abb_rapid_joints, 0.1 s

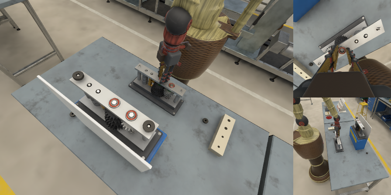R joints -2 1 45 111 0 23 33, 427 15 175, 0 0 -100, -51 -86 0, 30. Torso joints 416. Base. Camera 839 164 675, -46 -24 -86, -58 81 8
MoveAbsJ [-2.1,0.9,44.7,111.4,-0.3,22.8,32.7], vmax, fine, tool0;
g_MoveTo 29.8;
Set_torso [416.5];
Set_base [0.0,0.0,0.0];

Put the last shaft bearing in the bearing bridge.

MoveAbsJ [-2.1,0.9,44.7,111.4,-0.4,22.8,32.4], vmax, fine, tool0;
g_MoveTo 45.0;
Set_base [0.2,0.2,0.0];
